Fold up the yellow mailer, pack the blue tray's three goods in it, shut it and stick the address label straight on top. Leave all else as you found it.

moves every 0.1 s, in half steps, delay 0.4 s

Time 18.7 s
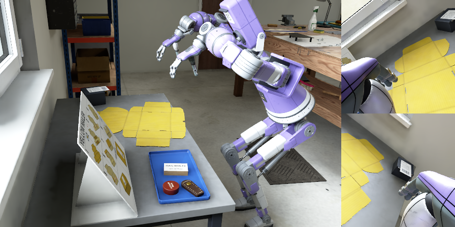C522 R499601706500600500404500473096t515488623i521606624m504606625r487607622e573556769 L517598617500600500596500527096t515512623i521394624m504394625r487393622e575571559

hold
R500496500 L500494500e496504501
R502484500e502486500 L502484500e489510504
R502468500e502472500 L502468500e486506507
R502454500e504462501 L502456500e487496512
R500442500500500502500e504452499 L500444500500500502500e487486513
R500446500e505450497 L500446500e491482512
R500454500e503452497 L500454500e494478511
R500458500e503454497 L500458500e495476511
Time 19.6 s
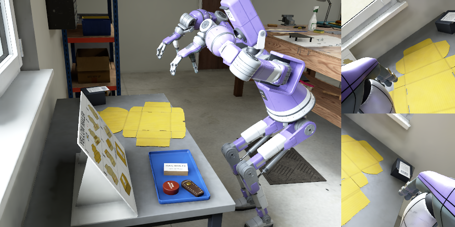C522 R499596706500600500404500473096t515488623i521606624m504606625r487607622e574553769 L518593617500600500596500527096t515512623i521394624m504394625r487393622e574572560

R500460500e502456498 L500460500e496476509
R500454500e502454498 L500454500e495474511
R498454500e500454498 L500454500e495474511
R498454500e501452496 L498456500e495474511
R500458500e501454496 L498460500e495478513
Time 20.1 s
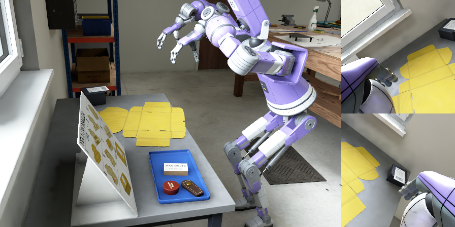C522 R499583706499600500404499473096t515488623i521606624m504606625r487607622e575541768 L518580617499600500596501527096t515512623i521394624m504394625r487393622e572567563

R500460500e500456498 L498460500e493480513
R498472500e498462500 L500472500500500498500e494488511
R498488500500500498500 Le494500511
L498498500
hold
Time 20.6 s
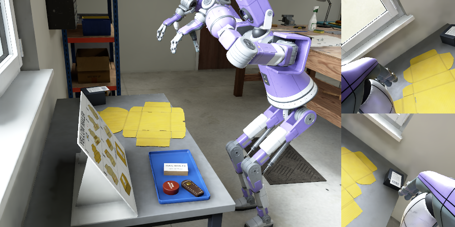C522 R499571706499600500404499473096t515488623i521606624m504606625r487607622e575529768 L517569617499600500596501527096t515512623i521394624m504394625r487393622e570561566

L500498500
hold
hold
hold
L498506500500504498500
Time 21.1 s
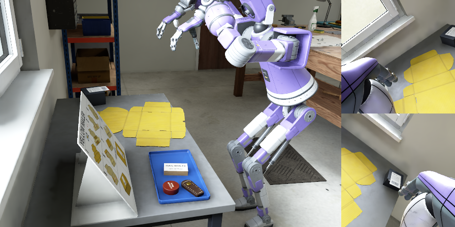C522 R499569706500600500404500473096t515488623i521606624m504606625r487607622e575523767 L517567617500600500596500527096t515512623i521394624m504394625r487393622e569560568

L498516500502508498500e500520498
L497526497507514497500e504540493
L497536495509518498500e506552493
L495546493511522496500e513564488
L496554491511526498500e520572486
L497562487512528501500e525582487
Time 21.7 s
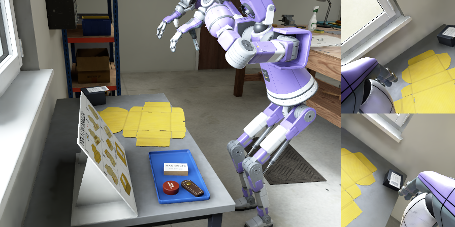C522 R499569706500600500404500473096t515488623i521606624m504606625r487607622e575523767 L517569617501600501597499524096t515512623i521394624m504394625r487393622e570562567

L500566480512528503500e534588487
L502572474511528505500e544594487
L505572468510524508500e554592489
L508576463508522510500e563590491
L513576458506520511500e569586493
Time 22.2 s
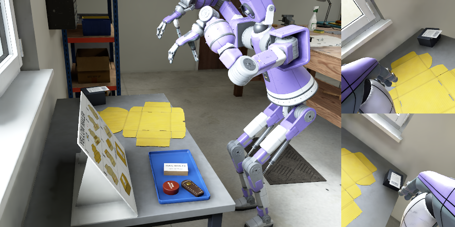C522 R499569706500600500404500473096t515488623i521606624m504606625r487607622e575524767 L516582615503599511600496501096t515512623i521394624m504394625r487393622e573579565

L517576452501518513500e575578494
L521574449499514514500e579570497
L524568448495510513500e578558499
L528566449493508513500e578550499
L527558451489508512500e574538500
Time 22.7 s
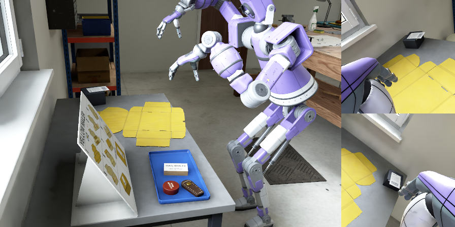C522 R499569706500600500404500473096t515488623i521606624m504606625r487607622e575523767 L518599607499598517598504482096t515512623i521394624m504394625r487393622e588602562

L528552455488506510500e567530501
L525540460488504508500e557522502
L521534468490504506500e547516502
L516524475493504505500e535510500
L512516484495502503500e523506499
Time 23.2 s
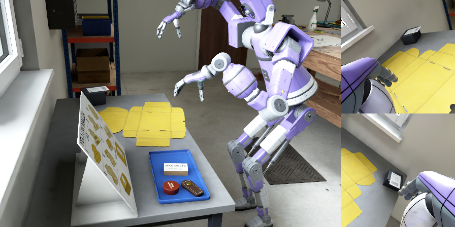C522 R499569706500600500404500473096t515488623i521606624m504606625r487607622e575524767 L524618593488598512595515471096t515512623i521394624m504394625r487393622e608617561

L506506491e510504500
hold
L500500500
hold
hold
